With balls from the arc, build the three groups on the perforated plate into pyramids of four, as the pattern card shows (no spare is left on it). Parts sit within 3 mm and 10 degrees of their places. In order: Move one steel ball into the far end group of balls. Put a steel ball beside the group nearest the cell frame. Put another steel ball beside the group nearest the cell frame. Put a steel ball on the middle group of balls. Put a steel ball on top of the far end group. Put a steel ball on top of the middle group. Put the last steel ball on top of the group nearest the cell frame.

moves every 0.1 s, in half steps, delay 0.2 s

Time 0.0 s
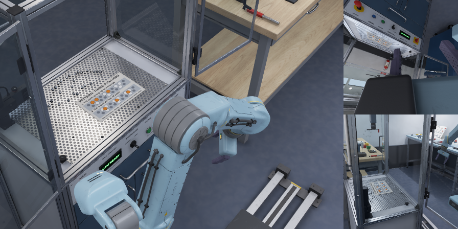C547 R541771477462586534499536407072e512684411

hold
B500497500
B500490500
B500480500
B500469500
B500460500
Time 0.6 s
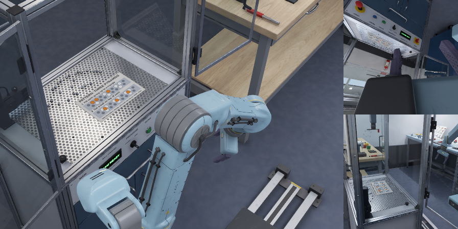C547 R543771479462586534499536407072e513684413

B500452500
B500446500
B500440500
B500437500
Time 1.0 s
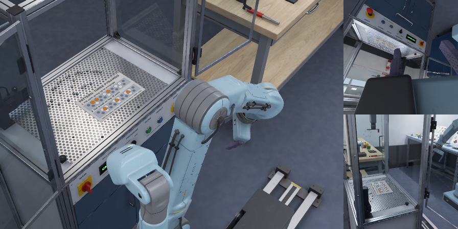C547 R554771494462586534499536407072e523684425

B500436500
B500436500
B500438500
B500439500
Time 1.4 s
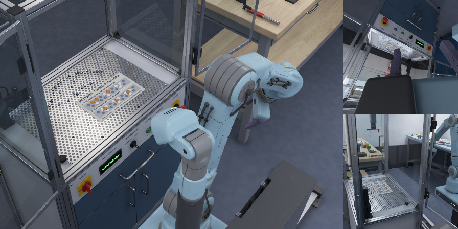C547 R572771516462586534499536407072e540684447

B500444500
B500450500
B500458500
B500466500
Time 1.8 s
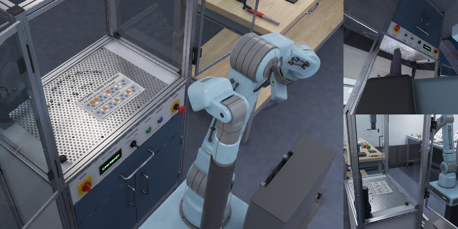C547 R588771536462586534499536407072e557684467

B500475500
B500486500
hold
hold
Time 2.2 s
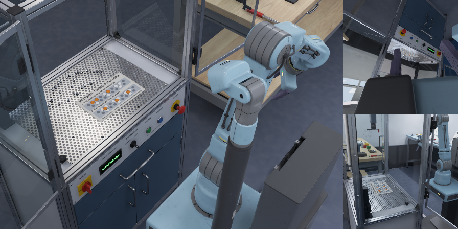C547 R597771546462586534499536407072e567684480

R483500498503494496492 B500500500
R467500498506486494484
R445502500509478491500
R431502503509472488483
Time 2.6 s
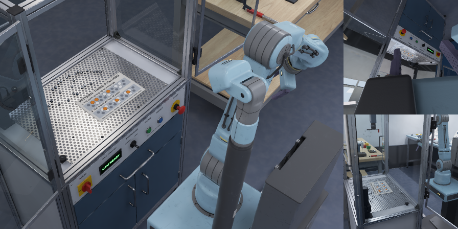C547 R594771546462586534502538407070e567684480

R421504506511470487500
R418506508513468486491
R417506511513466486500
R416506514511466487490
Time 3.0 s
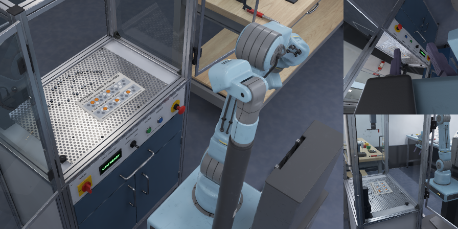C547 R579772547463587533525544413047e560682476

R417508515511466487500
R417508515514468488490
R420508516514468488500
R417510515511466487491
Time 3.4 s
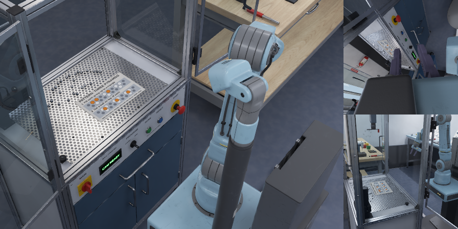C547 R561774551464588532550547427030e555682473

R420510516511466487500
R420510516513466486500
R418510517513466486500
R419510519512468489500
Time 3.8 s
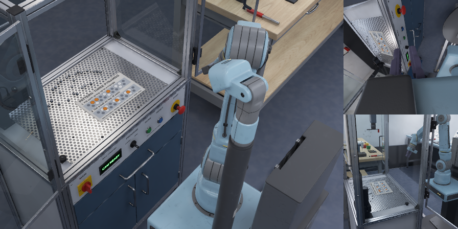C547 R543776554465588531571547447017e552682474

R422510520512468489500
R419510519511466487500
R418512517511466487500
R418512517512466489500
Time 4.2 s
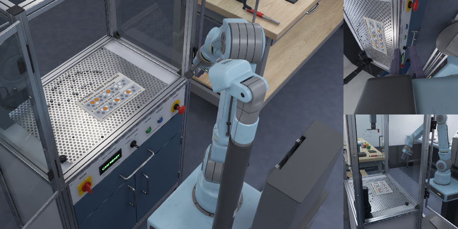C547 R526778558465589530586543472017e550682479

R421512518512466489500
R421514518511466487500e487512543
R418514517512466489500
R418512517512466489500
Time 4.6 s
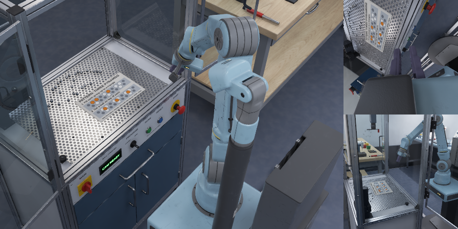C547 R508781562466590529593536499017e548684487

R419514515511466487500
R422514515511466487500
R422514515510468490500
R419516515510468490500
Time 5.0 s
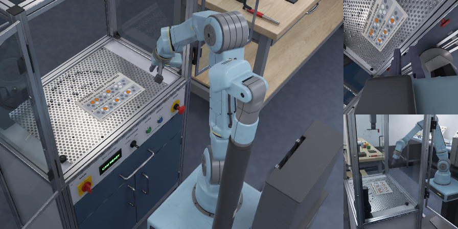C547 R490784565468590528593525526017e542687496

R417516511512466489500
R419516510512466489500
R421516509510466490500
R421518509510466490500
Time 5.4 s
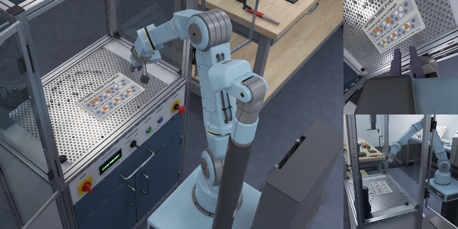C547 R472787568468591527585515551017e532692504

R424516507510468490500
R433516502509470491500
R450512500506478494500
R470508498504488495500
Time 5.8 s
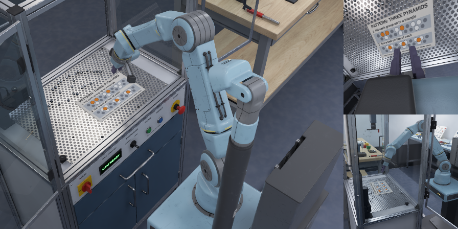C547 R455791570469592526570504571017e522698511

R486504499504494498500
hold
hold
R500498500
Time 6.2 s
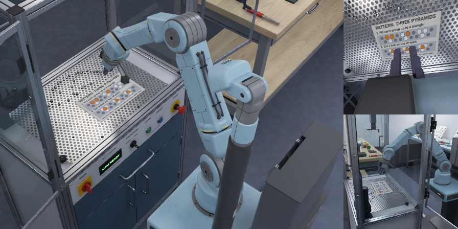C547 R449793570469592526563500577017e516701513

R496500502
R489508508495500496500
R476520518492500490500
R460536531489500488500
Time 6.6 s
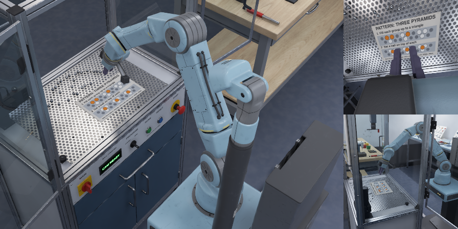C547 R449793570469592525563500577017e516701513

R450548538486500483500
R448562542484498479500
R448568538484498479500
R456570533485500481500
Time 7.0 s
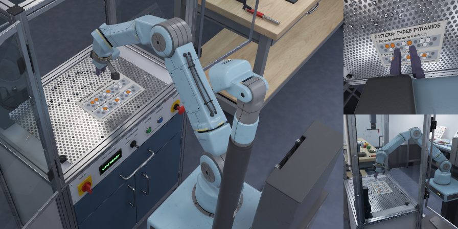C547 R439801577480597516563500577017e507712521

R466568525487500484500
R481552515492500489500
R490532508493500492500
R496514502
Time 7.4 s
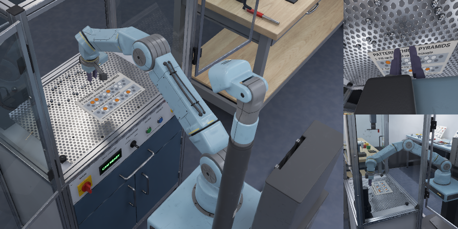C547 R431816584493600505563500578017e492735530

hold
hold
hold
R498512501
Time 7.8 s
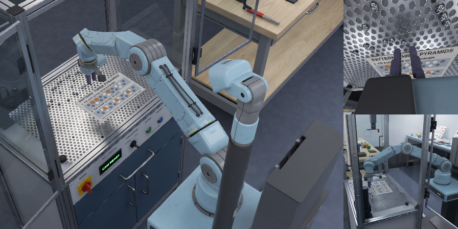C547 R430819584496600503562500578017e489741532

R497522504
R497524504
R501514502
R502508499
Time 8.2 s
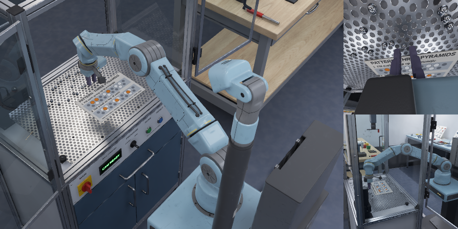C547 R430822585496600503563500578017e489742532

R501504502
hold
hold
hold
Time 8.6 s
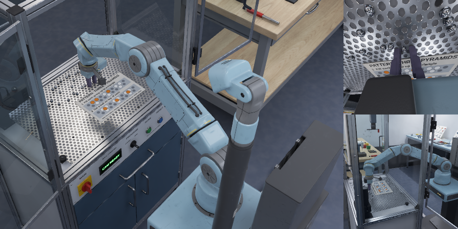C547 R430823585496600503563500578017e489743533

R500502500500500500493
hold
hold
hold
R500492500500500500497
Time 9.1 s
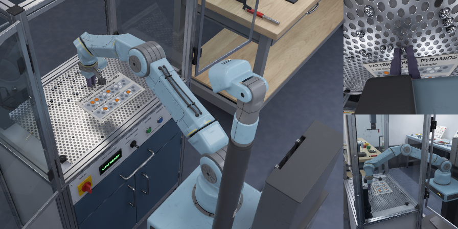C547 R430824585496600503563500578011e489744533

R500480500
R493472492
R482470476
R477480470
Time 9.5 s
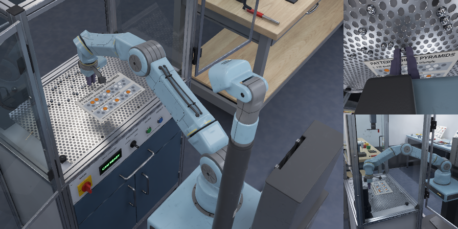C547 R430821585496600503563500578011e489743532

R481498474
R490510485
R494506494
hold
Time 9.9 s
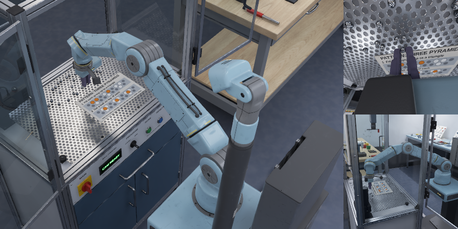C547 R426818579496600503563500578011e487740529

hold
hold
R502514499
R504526498
R503524501
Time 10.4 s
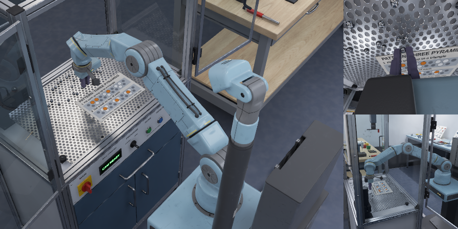C547 R425819579496600503563500578011e486740529

R501514502
R498506501
R498502501500500500506
hold
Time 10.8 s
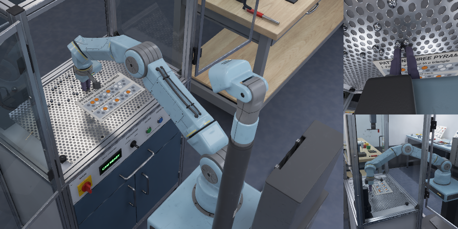C547 R426823579496600503563500578011e486742530

hold
hold
hold
R501498497
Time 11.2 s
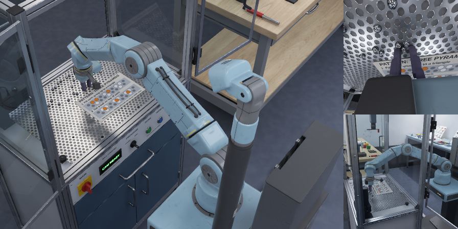C547 R426824579496600503563500578017e486742530

R501496497
R501488497
R500480500
R502476512506496506500
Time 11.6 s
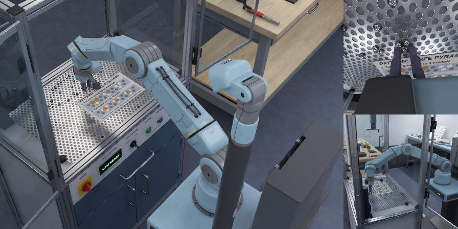C547 R426823579496600503563500578017e486742529

R504476532510494515500
R506480549513492520500e540484524
R506484561515490524500
R509494566516488525500
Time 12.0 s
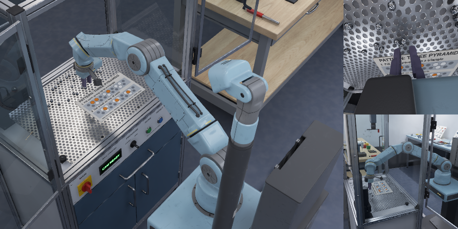C547 R426818582491599507561500579017e489738530

R509498566516488525500
R507504560514490522500
R505508552513492520500
R504510537510494515500
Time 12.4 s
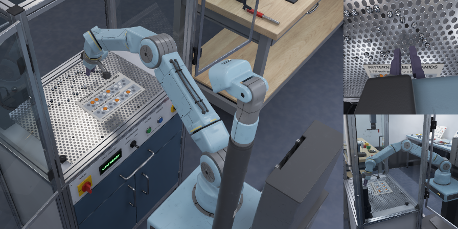C547 R428816596472595517554501584017e498738537

R503508521508496510500
R499504510
hold
hold
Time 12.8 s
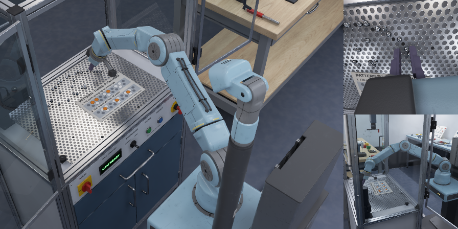C547 R429818604461589522549500587017e504741542

hold
R502512499
R504522498
R503522501
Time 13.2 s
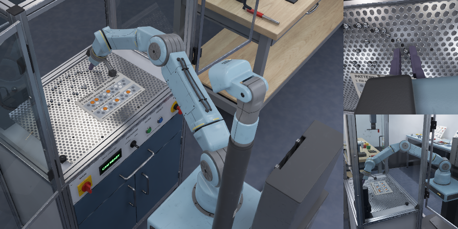C547 R429818605461589523549500587017e504741542

R501514502
R501510502
R501506502
hold
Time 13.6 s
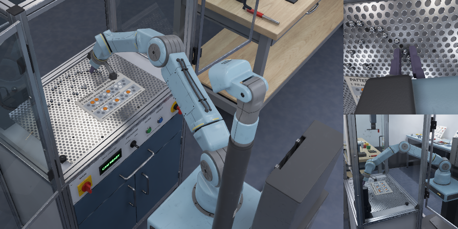C547 R429822605461589523549500587017e504743543

hold
R500500500500500500493
hold
hold
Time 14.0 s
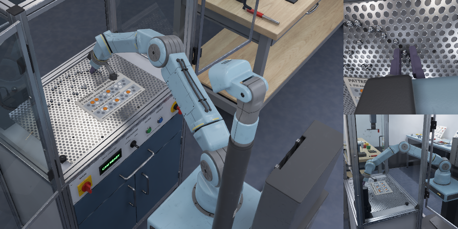C547 R429823605461589523549500587017e504744543

R500500500500500500497
hold
hold
R500496500
